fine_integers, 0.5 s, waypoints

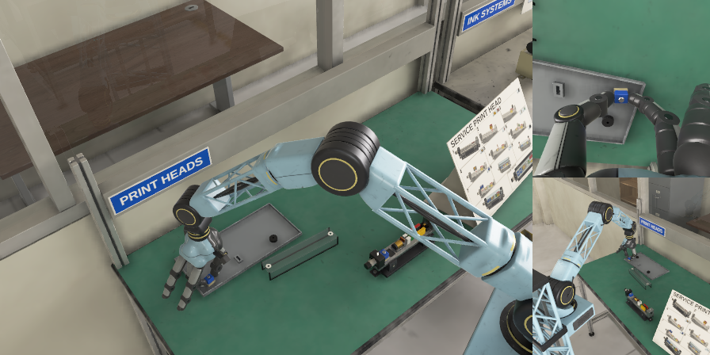R 870 177 35, 0 4 -100, 15 99 4, 20, tips 0 -23 176, 30 121 160, 0 20 179, -30 124 157. Base. Camera 107 789 1279, 47 -56 -68, -81 -57 -8
86992,17740,3465,-2340,-31276,-700,2008,0,-2307,17611,3034,12088,16041,0,2030,17877,-3034,12444,15690,0,0,0

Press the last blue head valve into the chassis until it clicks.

86993,17762,3374,-2339,-31276,-698,242,0,-166,16649,3034,10961,16930,0,-1168,16309,-3034,10971,16851,9,-3,0
